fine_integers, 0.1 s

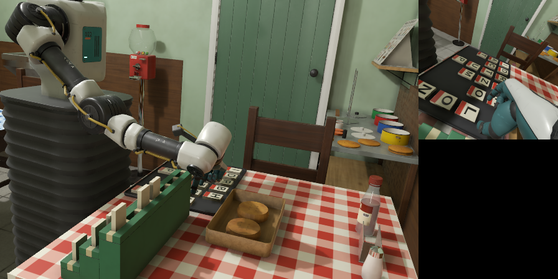R 507 -51 62, -29 0 -96, -10 99 3, 31, tips 15 15 125, 15 78 126, 6 44 74, -10 40 66, -22 39 59. Base. Camera 916 -933 498, -38 88 -29, 90 42 7
50723,-5124,6228,1441,-28450,-195,3076,1467,1509,12457,1459,7808,12565,626,4362,7376,-970,4020,6571,-2169,3925,5929,0,0,0

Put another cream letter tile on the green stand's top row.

49558,-5524,4096,1381,-27770,-57,3098,1462,1467,12477,1456,7794,12566,627,4328,7324,-979,4025,6488,-2153,3926,5941,-4,-1,-4
